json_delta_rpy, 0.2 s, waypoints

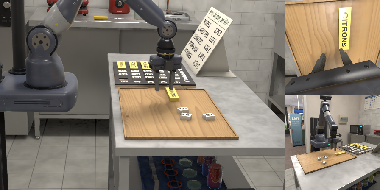R 505 -46 65, 0 1 -100, 97 24 1, 46. Base. Camera 267 -1739 594, 9 95 -31, 100 -8 4

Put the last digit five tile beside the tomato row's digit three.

{"arm": {"position": {"x": 22.9, "y": -49.4, "z": -0.6}, "rotation": {"roll": -0.7, "pitch": 0.0, "yaw": 2.0}}, "base": {"forward": 0.1, "left": 0.0, "turn_left": 0.0}}
